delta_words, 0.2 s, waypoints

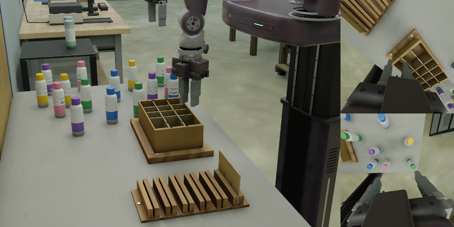R -52 323 1790, 0 100 0, -40 0 92, 94. L 53 441 1204, -1 100 0, -77 -1 64, 28. Base. Camera 625, 0 37 93, 100 0 0

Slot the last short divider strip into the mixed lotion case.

R right 0 tipaway 0 L right 16 down 1 near 34 tipnear 1 ccw 9 B500500500
